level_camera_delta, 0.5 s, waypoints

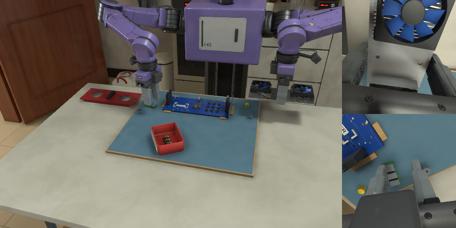R -99 550 958, 2 100 -3, -59 -1 -80, 38. L 353 514 891, 0 100 0, -30 0 -95, 86. Base. Camera 610, -3 54 84, 100 5 0

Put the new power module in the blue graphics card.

R492507530503489502500 L500498500500500500490 B500500500
